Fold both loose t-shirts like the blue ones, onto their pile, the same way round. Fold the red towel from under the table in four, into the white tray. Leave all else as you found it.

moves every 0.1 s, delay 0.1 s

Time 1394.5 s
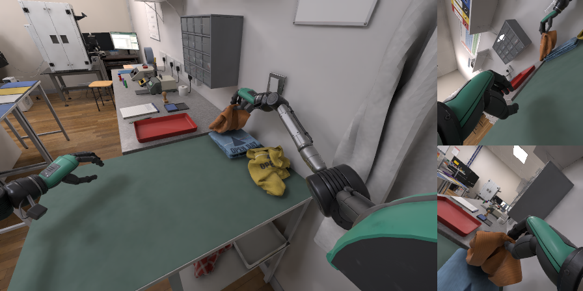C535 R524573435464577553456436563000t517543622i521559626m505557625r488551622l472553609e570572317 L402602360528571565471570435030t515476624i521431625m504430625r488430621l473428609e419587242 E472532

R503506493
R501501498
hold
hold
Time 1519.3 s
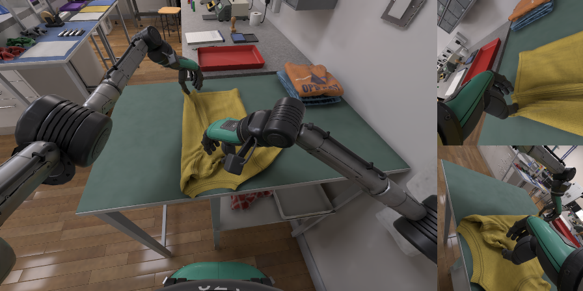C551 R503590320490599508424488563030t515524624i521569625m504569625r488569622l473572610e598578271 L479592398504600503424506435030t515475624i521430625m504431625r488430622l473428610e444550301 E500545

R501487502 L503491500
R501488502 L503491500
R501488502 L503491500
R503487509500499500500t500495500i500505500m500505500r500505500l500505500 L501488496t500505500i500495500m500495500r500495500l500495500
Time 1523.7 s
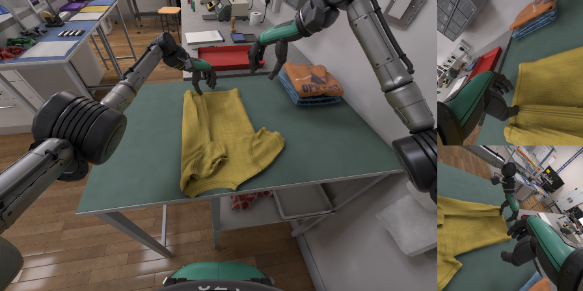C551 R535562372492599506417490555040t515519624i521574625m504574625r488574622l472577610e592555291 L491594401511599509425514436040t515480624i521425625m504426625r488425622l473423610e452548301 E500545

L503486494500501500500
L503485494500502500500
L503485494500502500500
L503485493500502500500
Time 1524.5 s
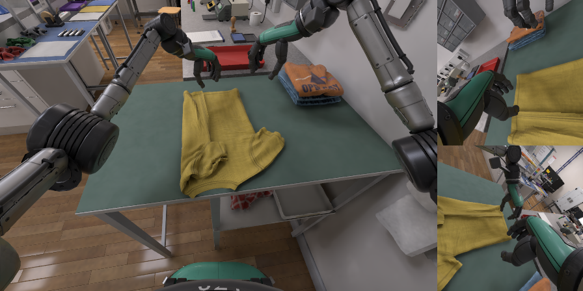C551 R535562372491599506417490555040t515519624i521574625m504574625r488574622l472577610e591555291 L494581392510599508419513443040t515480624i521425625m504426625r488425622l473423610e445555299 E500545

L500478469498509502500e485504496
L500478470498509502500e485502497
L500479469498509502500
L500480471498508501500
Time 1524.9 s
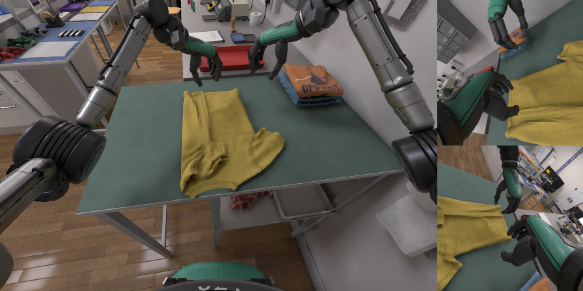C551 R535562372491599506417490555040t515519624i521574625m504574625r488574622l472577610e592555291 L494571377507600505411509455040t515480624i521425625m504426625r488425622l473423610e437559297 E500545

L500486483498505501500
L500495494
hold
hold
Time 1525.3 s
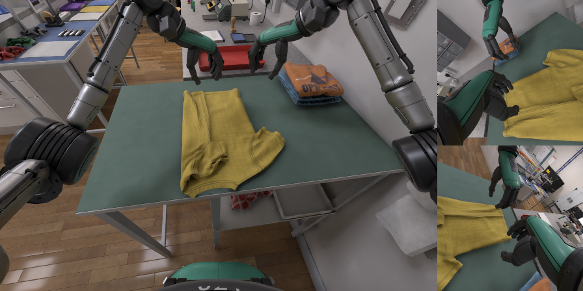C551 R535562372491599506417490555040t515519624i521574625m504574625r488574622l472577610e592555291 L494566371506600503409507460040t515480624i521425625m504426625r488425622l473423610e436558297 E500545

B500500501
B500500510
B500500527
B500500545
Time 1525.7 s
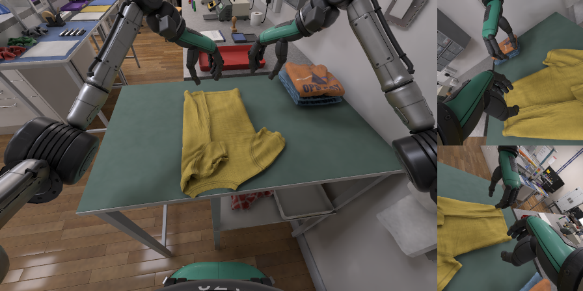C551 R535562372491599506417490555040t515519624i521574625m504574625r488574622l472577610e591555291 L494567371506600502409507460040t515480624i521425625m504426625r488425622l473423610e436558297 E500545

B500500556
B500500560
B500500557
B500500546
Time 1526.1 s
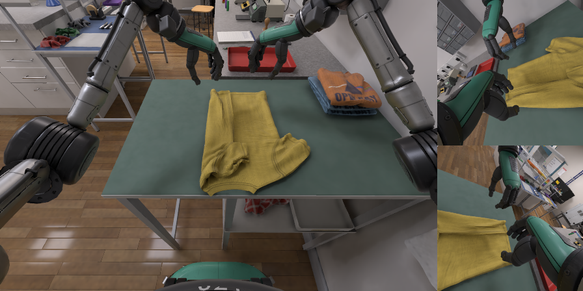C551 R535562372491599506417490555040t515519624i521574625m504574625r488574622l472577610e592555291 L494567371506600502409507460040t515480624i521425625m504426625r488425622l473423610e436558297 E500545

B500500530
B500500513
hold
hold
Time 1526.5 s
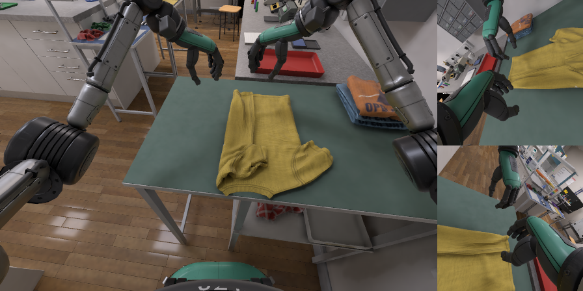C551 R535562372492599506417490555040t515519624i521574625m504574625r488574622l472577610e592555291 L494567371506600502409507460040t515480624i521425625m504426625r488425622l473423610e436558297 E500545

hold
hold
R501500500 L502500497
R509504504500501500500 L516500486500503500500
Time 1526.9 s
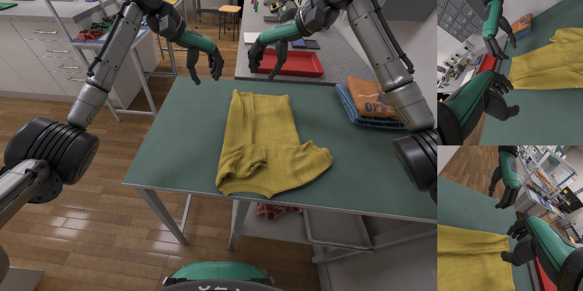C551 R535562372492599506417490555040t515519624i521574625m504574625r488574622l472577610e592555291 L494567371506600502409507460040t515480624i521425625m504426625r488425622l473423610e436559297 E500545

R517509508500502500500 L531501474500507500500e503506498
R521511510499503499500 L539501468500508500500e502504499
R521511511499503499500 L539502467500508500500e505503499
R519511511500503499500 L538502468500508500500e505500501
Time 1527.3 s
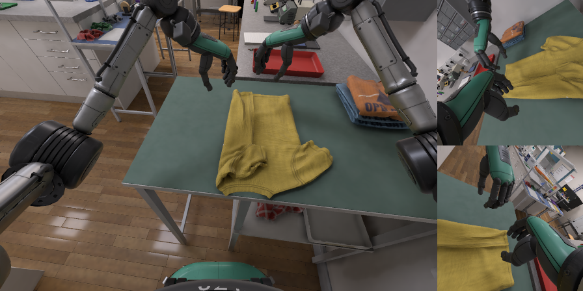C551 R542565376492600505419491558040t515519624i521574625m504574625r488574622l472577610e593555291 L508567360506600502405506469040t515480624i521425625m504426625r488425622l473423610e437561296 E500545

R519511510500503499500 L537501468500508500500e507499502
R520512510500503499500 L537502468499508500500
R521510511500503499500 L538501468499508500500
R521511510 L538502467500507500500
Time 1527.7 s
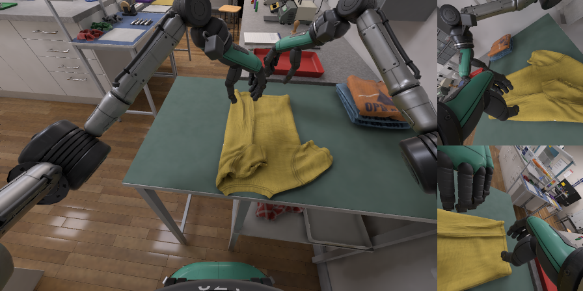C551 R550570380493600505421492561040t515519624i521574625m504574625r488574622l472577610e594555290 L522568348506600501402506479040t515480624i521425625m504426625r488425622l473423610e441561297 E500545

R520510510500502500500 L538502467500507500500
R520510510500503499500 L538501468500508500500
R519510510500503499500 L537501470500508500500
R513511507 L535506479500506500500e521496500
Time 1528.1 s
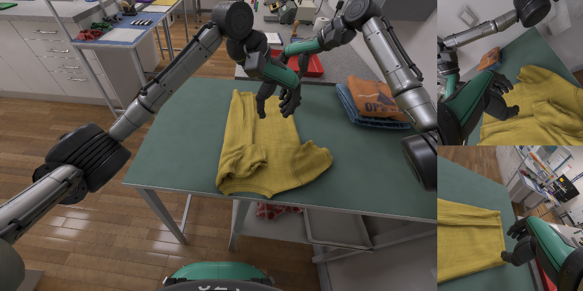C551 R559575385494600505423493564040t515519624i521574625m504574625r488574622l472577610e594554291 L539569334505600501401505491040t515480624i521425625m504426625r488425622l473423610e450562296 E500545

R507511503 L532512489500504500500e515489503
R505511502 L531515494500504500500e512484505
R505512502 L530515495500504500500e513483506
R504512501 L530514495500504500500e516482505
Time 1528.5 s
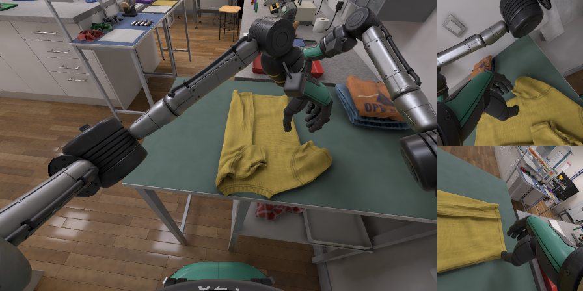C551 R563580387495600505424493565040t515519624i521574625m504574625r488574622l472577610e593554291 L554574327504600500400504498040t515480624i521425625m504426625r488425622l473423610e458558298 E500545

R504512501 L531514495500503500500e518482503
R505510502 L531514495500503500500e520482500
R505511501 L530515494500503500500e523483498
R505511501 L530514495500504500500e526483496
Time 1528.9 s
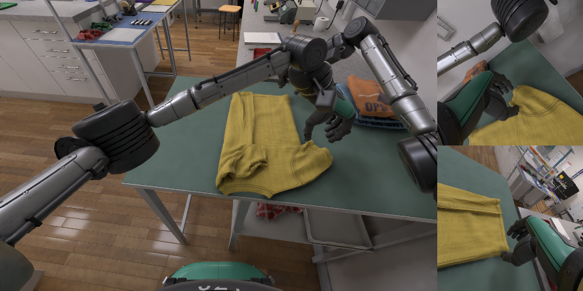C551 R566586388495600505424493565040t515519624i521574625m504574625r488574622l472577610e593556290 L569581325503600500400503505040t515480624i521425625m504426625r488425622l473423610e469548298 E500545

R504511501 L528513495500503500500e527486494
R502507501 L518508497e516493495
L506502499501501499500e504497499
hold
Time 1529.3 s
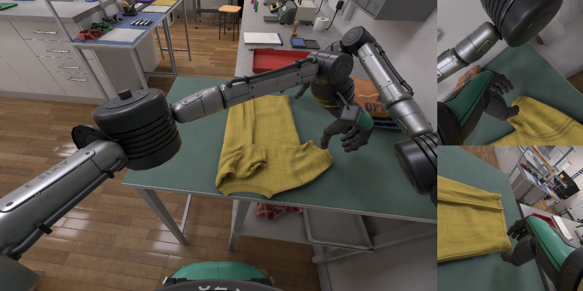C551 R567590388495600505424493565040t515519624i521574625m504574625r488574622l472577610e592557290 L579586323503600500400503508040t515480624i521425625m504426625r488425622l473423610e476544297 E500545

hold
R500499500
hold
R501502500 L500503500
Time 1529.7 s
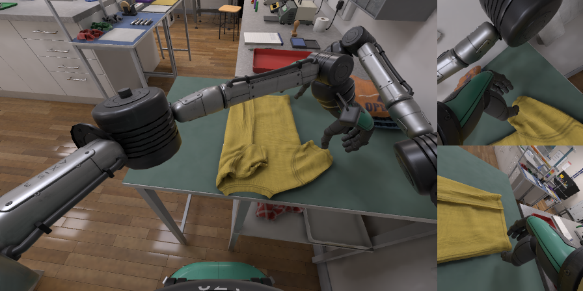C551 R567589388495600505424493565040t515519624i521574625m504574625r488574622l472577610e592556290 L579585323504600500400504509040t515480624i521425625m504426625r488425622l473423610e476544297 E500545

R500506500 L500509499e499498501
R500508500 L499513499e498495502
R500509499 L499513499e498496501
R500510499 L500514498e499500500
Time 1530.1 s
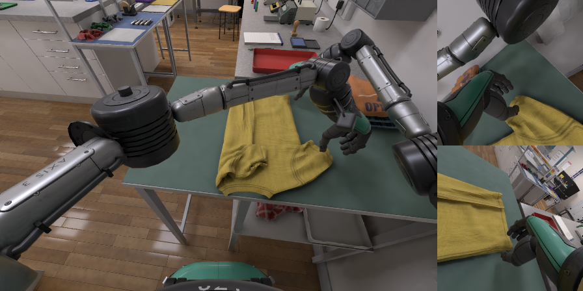C551 R567592388495600505424493565040t515519624i521574625m504574625r488574622l472577610e592557290 L579589323504600500400503509040t515480624i521425625m504426625r488425622l473423610e476543297 E500545

R500510500 L500514498e500504500
R501509500 L499514499e500505500
R500508500 L499514499e500507499
R500507499 L499510499
